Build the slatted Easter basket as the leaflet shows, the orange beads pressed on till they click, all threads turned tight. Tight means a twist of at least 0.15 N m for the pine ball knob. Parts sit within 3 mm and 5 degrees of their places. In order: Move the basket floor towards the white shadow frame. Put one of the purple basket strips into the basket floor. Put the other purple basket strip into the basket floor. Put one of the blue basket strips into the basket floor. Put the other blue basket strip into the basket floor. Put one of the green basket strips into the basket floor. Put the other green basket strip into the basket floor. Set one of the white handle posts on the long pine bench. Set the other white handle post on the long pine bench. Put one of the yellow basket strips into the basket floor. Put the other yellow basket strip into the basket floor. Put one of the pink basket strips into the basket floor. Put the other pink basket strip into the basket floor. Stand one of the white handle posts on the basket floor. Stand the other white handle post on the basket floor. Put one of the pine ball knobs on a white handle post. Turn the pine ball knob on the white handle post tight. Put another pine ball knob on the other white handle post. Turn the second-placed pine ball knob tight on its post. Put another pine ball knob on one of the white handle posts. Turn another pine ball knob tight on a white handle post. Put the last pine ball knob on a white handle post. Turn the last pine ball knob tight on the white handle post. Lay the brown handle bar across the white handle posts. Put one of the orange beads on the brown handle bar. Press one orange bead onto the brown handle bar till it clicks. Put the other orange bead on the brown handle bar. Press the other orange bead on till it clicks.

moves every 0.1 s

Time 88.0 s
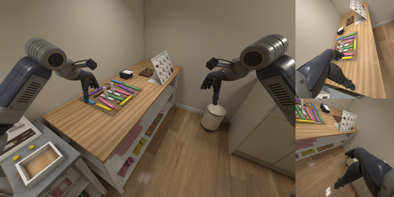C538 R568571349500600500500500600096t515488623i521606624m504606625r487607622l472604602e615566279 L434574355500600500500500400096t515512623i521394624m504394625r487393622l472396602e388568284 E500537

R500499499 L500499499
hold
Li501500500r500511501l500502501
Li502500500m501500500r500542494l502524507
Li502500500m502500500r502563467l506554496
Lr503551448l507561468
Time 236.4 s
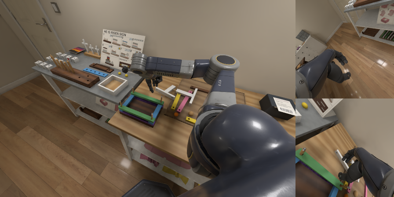C547 R509607374522597493534500594043t515518624i524575625m506575625r490540566l478539559e566555336 L365600243500600500570500428032t515477624i523430625m507430625r490460566l478461559e400605173 E466546

R520503504499502497500e508487495
R534505507498503496500e516490491
R547507511497505494500e522495488 L501500499
R555509513497506493500e524497486
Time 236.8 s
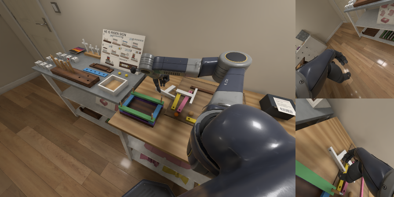C546 R523609377528595488539500592043t515518624i524575625m506575625r490540566l478539559e573551333 L365600243500600500570500428032t515477624i523430625m507430625r490460566l478461559e400605173 E466546

R558510514497506493500e522499486
R558510514496506493500e521500486
R556510513496506493500e517502488
R549510511497505494500e514503490
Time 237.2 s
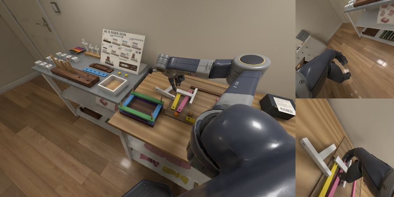C547 R548613383536591480547501588043t515518624i524575625m506575625r490540566l478539559e582550326 L365600243500600500570500428032t515477624i523430625m507430625r490460566l478461559e400605173 E466546

R539510509498504495500e508502494
R524508505499502496500e503503498
R511505502
hold
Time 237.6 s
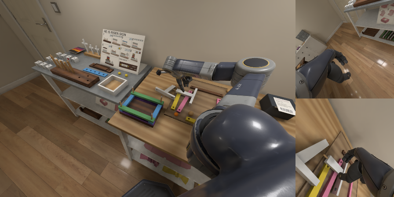C547 R560617386540589476550501586043t515518624i524575625m506575625r490540566l478539559e584552324 L365600243500600500570500428032t515477624i523430625m507430625r490460566l478461559e400605173 E466546

R501500499
hold
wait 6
R499499499
hold
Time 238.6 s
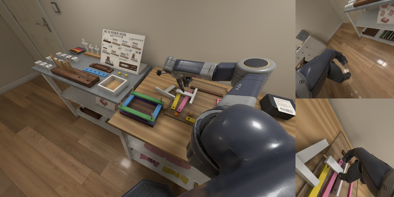C547 R560617386540589476550500586043t515518624i524575625m506575625r490540566l478539559e584552324 L365600243500600500570500428032t515477624i523430625m507430625r490460566l478461559e400605173 E466546

hold
hold
R501504499500501500500
R501510498
R500515498
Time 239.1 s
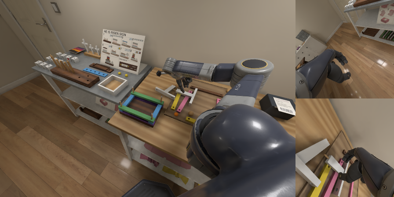C547 R560620385540589476551500586043t515518624i524575625m506575625r490540566l478539559e584553325 L365600243500600500570500428032t515477624i523430625m507430625r490460566l478461559e400605173 E466546

R500517498
R500515499499501500500
R500512499
R500508499500500500500
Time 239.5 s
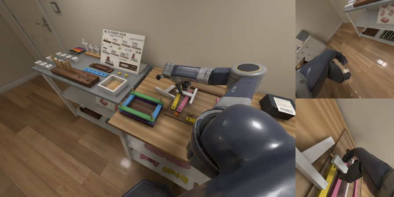C547 R560626385540588475552501585043t515518624i524575625m506575625r490540566l478539559e583557326 L365600243500600500570500428032t515477624i523430625m507430625r490460566l478461559e400605173 E466546

R501505499
R501502499
hold
hold
Rt500505500i500495500m500495500
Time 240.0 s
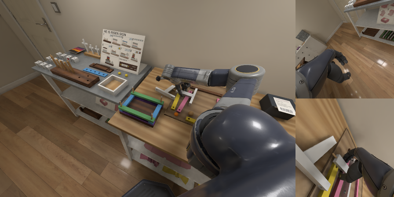C547 R560628385540588475552501586043t515518624i524575625m506575625r490540566l478539559e583558326 L365600243500600500570500428032t515477624i523430625m507430625r490460566l478461559e400605173 E466546

hold
Rt500505500i500495500m500495500
Rt500504500i500495500m500495500
Rt500504500i500495500m500495500
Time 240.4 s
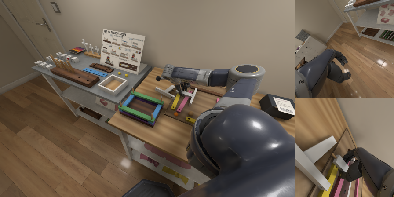C547 R560628385540588475552501586031t515523624i524569625m506569625r490540566l478539559e583558326 L365600243500600500570500428032t515477624i523430625m507430625r490460566l478461559e400605173 E466546

Rt500504500i500495500m500495500
Rt501500500i500495500m500499500
Rt501506499i500498500m500498499
Rt501515496i499495498m500494497r500500497l501500498
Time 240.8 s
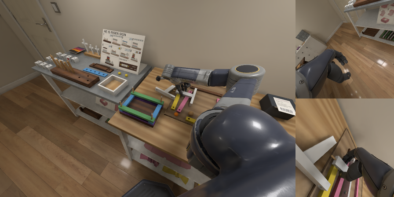C547 R560628385540588475552501586028t515523625i524565626m506567626r490540566l478539559e583558326 L365600243500600500570500428032t515477624i523430625m507430625r490460566l478461559e400605173 E466546

Rt502524493i498492497m499490496
R500497499t502523493i498490497m499489496r500500497l501501497
R500492499t502523493i499488497r500500497e498493501
R497482501502500502500r500500497l501501498e503488497
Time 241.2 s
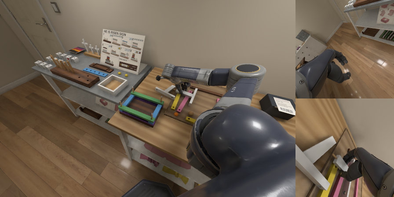C547 R560626385540588475552501586025t515526624i523566625m506566625r490540563l479540556e583556326 L365599243500600500570500428032t515477624i523430625m507430625r490460566l478461559e399605173 E466546

R492472503504499506500m500489496r500500497l500500498e505488495
R486464505507499511500r500500497l500500498e509486491
R479461508509498517500e510488489
R473463512512498522500r500501497l500501498
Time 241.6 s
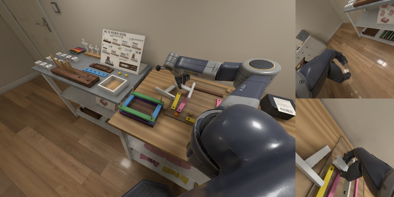C547 R553612388525596485550501587025t515526624i524565626m506566625r490540559l479540554e587551322 L365600243500600500570500428032t515477624i523430625m507430625r490460566l478461559e400605173 E466546

R468472514514498527500
R463482516516497531500
R460492517518497533500r500501499l500501499e514532488
R458499518518497535500e511541487
